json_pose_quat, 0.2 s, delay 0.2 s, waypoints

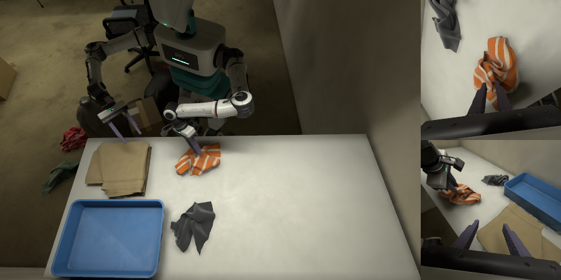R 569 -39 978, 27 65 -71, 93 -38 0, 69. L 459 255 896, 11 45 -88, -22 -86 -47, 24. Base. Camera 814 584 1869, -40 -27 -88, -48 87 -5
{"right": {"position": [0.569, -0.039, 0.978], "rotation": [0.213, -0.767, -0.516, -0.317], "gripper": 0.069}, "left": {"position": [0.459, 0.255, 0.896], "rotation": [0.239, -0.963, 0.119, -0.030], "gripper": 0.024}, "base": [0.000, 0.000, 0.000]}

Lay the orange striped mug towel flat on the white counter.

{"right": {"position": [0.569, -0.038, 0.978], "rotation": [0.212, -0.770, -0.513, -0.315]}, "left": {"position": [0.466, 0.262, 0.883], "rotation": [0.238, -0.963, 0.119, -0.030]}}
